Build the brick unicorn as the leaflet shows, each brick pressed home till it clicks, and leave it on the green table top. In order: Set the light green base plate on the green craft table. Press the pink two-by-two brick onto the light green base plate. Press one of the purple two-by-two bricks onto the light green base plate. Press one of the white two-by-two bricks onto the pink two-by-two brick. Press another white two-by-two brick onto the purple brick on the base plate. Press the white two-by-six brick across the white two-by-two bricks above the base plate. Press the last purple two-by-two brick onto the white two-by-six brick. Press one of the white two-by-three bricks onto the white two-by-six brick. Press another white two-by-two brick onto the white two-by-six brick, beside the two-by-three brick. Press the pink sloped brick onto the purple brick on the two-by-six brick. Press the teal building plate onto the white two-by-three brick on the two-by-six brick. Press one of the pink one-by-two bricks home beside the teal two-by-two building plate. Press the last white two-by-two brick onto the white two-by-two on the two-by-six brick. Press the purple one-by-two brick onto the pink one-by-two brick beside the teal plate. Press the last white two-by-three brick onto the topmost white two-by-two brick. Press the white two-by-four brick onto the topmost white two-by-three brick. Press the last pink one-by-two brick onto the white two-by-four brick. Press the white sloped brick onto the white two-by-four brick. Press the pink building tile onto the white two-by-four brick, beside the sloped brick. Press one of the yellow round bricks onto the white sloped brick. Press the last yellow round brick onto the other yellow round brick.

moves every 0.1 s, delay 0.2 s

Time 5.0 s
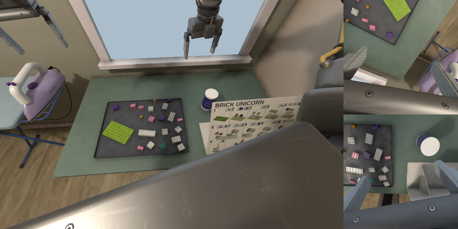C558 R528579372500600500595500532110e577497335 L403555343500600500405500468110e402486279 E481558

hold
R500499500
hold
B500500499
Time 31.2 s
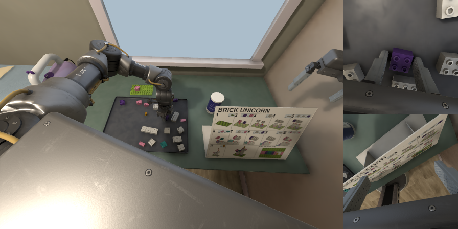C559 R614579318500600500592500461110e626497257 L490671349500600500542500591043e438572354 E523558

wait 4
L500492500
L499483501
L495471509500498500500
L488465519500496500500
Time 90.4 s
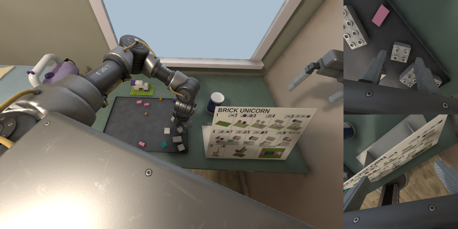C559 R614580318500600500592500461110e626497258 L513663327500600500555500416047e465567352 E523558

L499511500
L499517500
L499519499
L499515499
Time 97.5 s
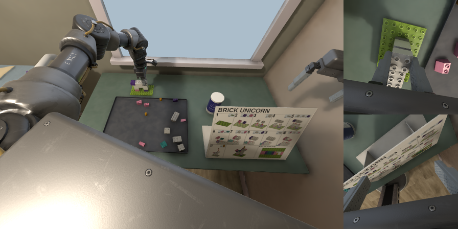C559 R614579318500600500592500461110e626497258 L454654408500600500497500400030e433555357 E523558

L500505500
L499506500
L499508500
L499510500
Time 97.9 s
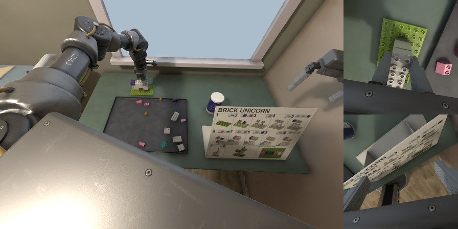C559 R614579318500600500592500461110e626497258 L454655408500600500496500400030e433556357 E523558

L499510500
hold
L499504500
L499501500
hold
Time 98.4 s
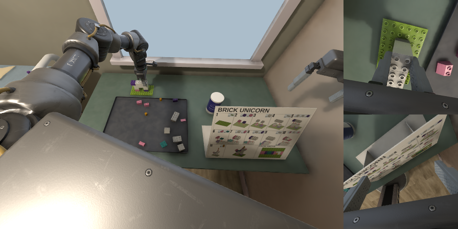C559 R614579318500600501592500461110e626497258 L454656409500600501496501400030e434557357 E523558

L499500500
hold
hold
L500500499500500500517
hold
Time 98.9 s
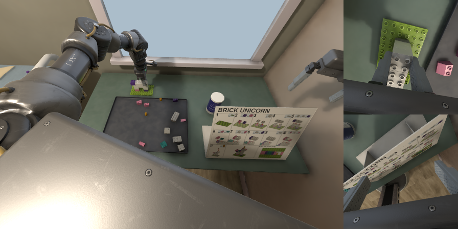C559 R614579318500600500592500461110e626497258 L454656408500600500496500400030e433557357 E523558

hold
hold
L500497500
L500492500
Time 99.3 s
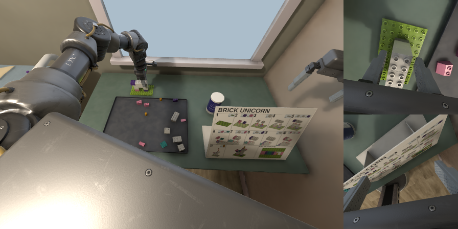C559 R614579318500600500592500461110e626497257 L454656408500600500496500400047e433557356 E523558

L499485498500497500500
L498479494500491500500
L497480489499480500500
L496487484499466500500
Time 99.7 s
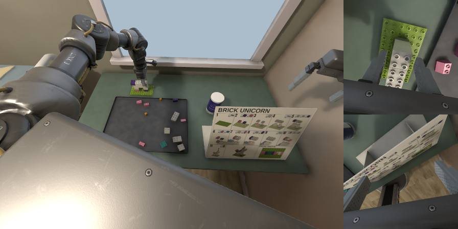C559 R614579318500600500592500461110e626497257 L453653408500600500497500400047e432555356 E523558

L495495481500456500500
L494500481500453500500
L494503481500452500500
L495505481500452500500
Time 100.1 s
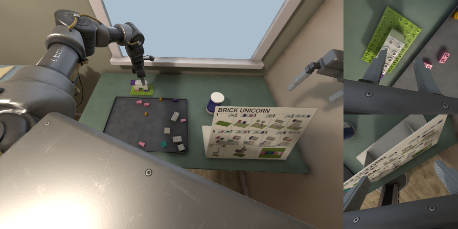C559 R614579318500600500592500461110e626497258 L452648402500600500536500407047e423552355 E523558

L495505480500451500500
L495505480500452500500
L495505481500451500500
L495505481500452500500
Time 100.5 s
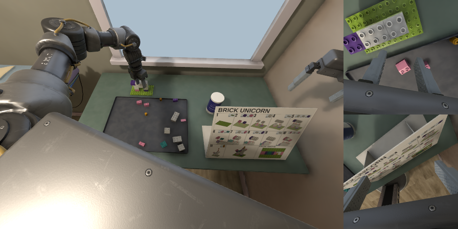C559 R614579318500600500592500461110e626497257 L450649395500600500585500447047e414555353 E523558

L494507479500458500500
L492510474500469500500
L492517472500481500500
L493524475
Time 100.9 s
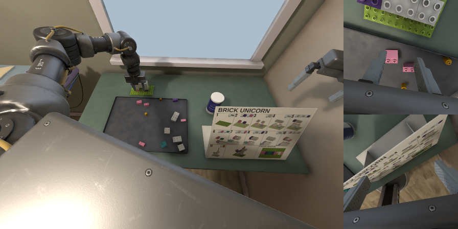C559 R614579318500600500592500461110e626497257 L448651387500600500600500507047e407559350 E523558

L495526482
L497521491
L499513497
L501506500
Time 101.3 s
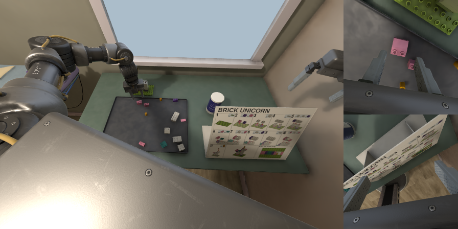C559 R614579318500600500592500461110e626497258 L445659378500600501597500524047e401564347 E523558

hold
hold
hold
L500503500
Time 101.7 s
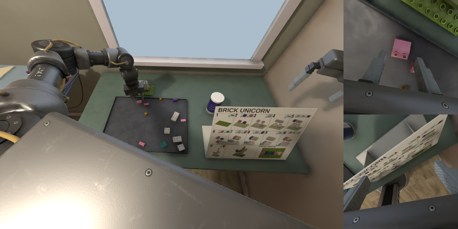C559 R614579318500600500592500461110e626497258 L445663377500600500597500523047e401566346 E523558

L499508501500501500500
L499515500
L500518500
L500517500
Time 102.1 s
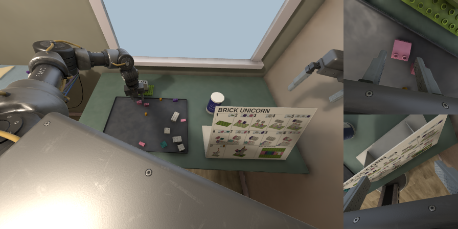C559 R614579318500600500592500461110e626497258 L445665378500600500597500523047e401567346 E523558

L500512501
L500506500
hold
hold
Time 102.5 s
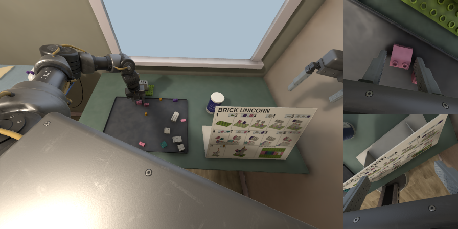C559 R614579318500600500592500461110e626497257 L445670378500600500597500523047e403570346 E523558

L500500500
hold
L500500500500500500480
hold
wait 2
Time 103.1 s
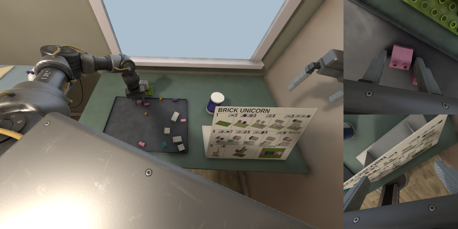C559 R614579318500600500592500461110e626497257 L445671378500600500597500523047e403571346 E523558

hold
L500500500500500499494
hold
hold
hold
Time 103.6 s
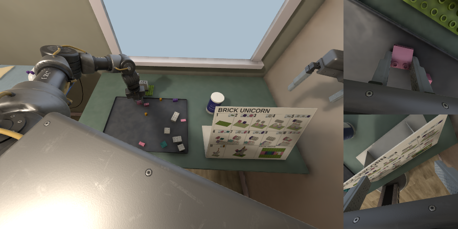C559 R614579318500600500592500461110e626497258 L445671378500600500597500522030e403571346 E523558

hold
L500493500
L499484501500499500500
L498470505500493500500
L494462511499483501500
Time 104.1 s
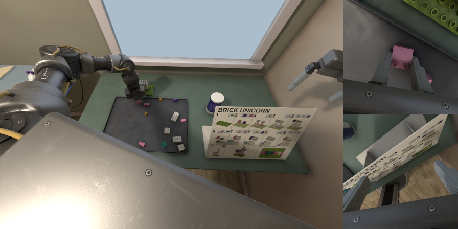C559 R614579318500600500592500461110e626497257 L445670378500600500597500522030e403570346 E523558

L490460523499470501500
L486464532499459500500e504480505
L483469538500453500500e510476509
L482471541500451500500e515471510
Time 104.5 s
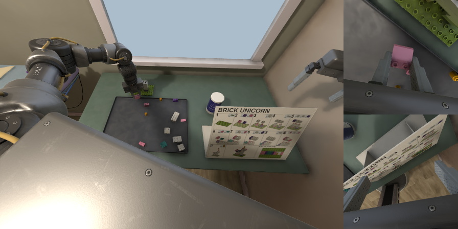C559 R614579318500600500592500461110e626497258 L443657382500600500591500542030e401564347 E523558

L481473543500451501500e523473512
L482476543501452501500e527480513
L485490535501460501500e527495511
L488505526501470501500
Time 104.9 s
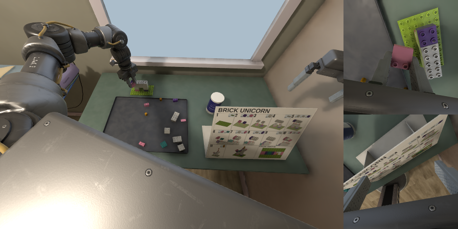C559 R614579318500600500592500461110e626497257 L436646397501600499547500588030e406554350 E523558

L493516515500482500500
L497518506
L500512501
hold
